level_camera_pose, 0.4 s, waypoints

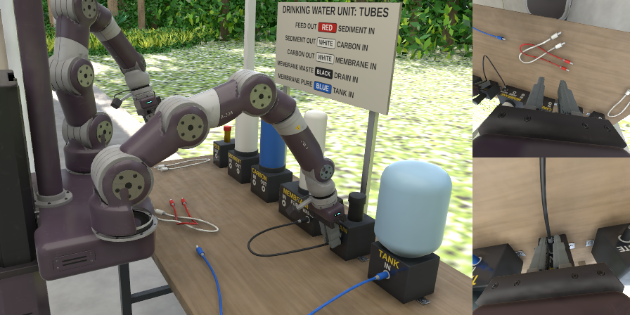R 264 583 1060, 26 96 13, -45 0 89, 14. L -238 385 1335, 29 95 -9, -41 21 89, 29. Base. Camera 636, 1 32 95, 100 -2 0
R566646515526596513455500589014 L440596584529595491459521589029 B500500500

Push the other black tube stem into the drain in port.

R566646515526596513455500589012 L440596584529595492459520589029
